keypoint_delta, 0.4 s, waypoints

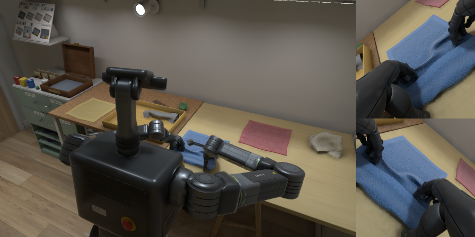R 134 831 901, -12 99 3, 26 0 96, 74, tips 15 3 124, 21 92 126, 4 92 125, -13 92 121, -27 92 108. L -11 831 970, 10 99 -8, -58 -1 -82, 74, tips 15 -3 125, 21 -91 126, 4 -92 125, -13 -92 121, -28 -93 108. Base. Camera 1602, 0 54 84, 100 1 0

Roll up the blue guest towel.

R501500499501501508498499495t500507500i500495500m500494500r500494500l500494501 L500502498503501508497499500t500496500i500505500m500506500r500506500l501505501 B500499500
